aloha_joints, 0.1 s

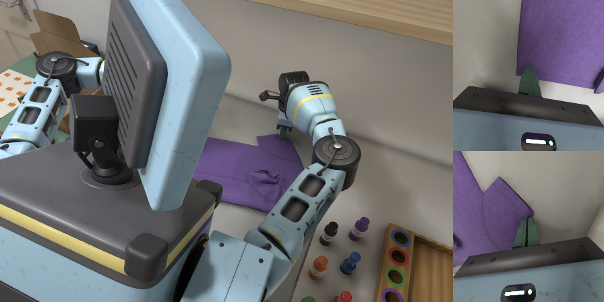R joints 125 23 -99 60 98 -87 -62, 654 -199 14, 0 0 -100, 99 13 0, 2. L joints 131 26 -102 97 -81 81 -14, 518 100 15, 1 0 -100, -99 -12 -1, 0. Torso joints 368. Base. Camera -100 -296 743, 62 25 -74, 39 -92 2
[2.285, 0.460, -1.788, 1.687, -1.418, 1.417, -0.252, 0.00, 2.186, 0.404, -1.724, 1.040, 1.707, -1.512, -1.080, 0.02, 0.368, 0.000, 0.000, 0.000]

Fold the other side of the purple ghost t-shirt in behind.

[2.287, 0.459, -1.786, 1.683, -1.412, 1.423, -0.255, 0.00, 2.180, 0.402, -1.728, 1.035, 1.707, -1.514, -1.083, 0.00, 0.368, 0.000, 0.000, 0.000]
